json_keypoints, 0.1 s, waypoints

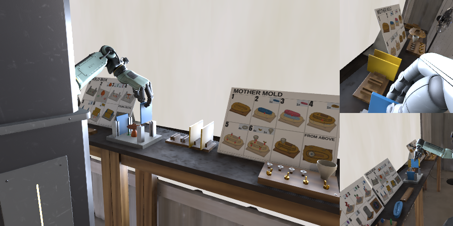R 149 -552 194, 5 -34 -94, -97 -25 4, 1, tips 20 45 148, 30 65 150, 8 65 150, -13 52 67. Base. Camera -681 118 402, 69 -69 -23, -70 -71 1
{"arm": {"points": [143.3, -510.7, 306.9, 159.6, -549.4, 194.0, 139.3, -554.7, 194.8], "thumb": [19.5, 44.7, 148.2], "index": [30.3, 64.8, 149.8], "middle": [8.2, 64.6, 149.6], "ring": [-13.3, 51.8, 67.1]}, "base": [0.0, 0.0, 0.000]}

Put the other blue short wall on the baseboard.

{"arm": {"points": [141.8, -511.6, 292.6, 157.9, -549.8, 179.6, 138.6, -554.9, 180.3], "thumb": [21.6, 58.3, 144.1], "index": [29.7, 58.2, 147.6], "middle": [7.9, 57.8, 146.3]}, "base": [0.7, 0.0, 0.001]}
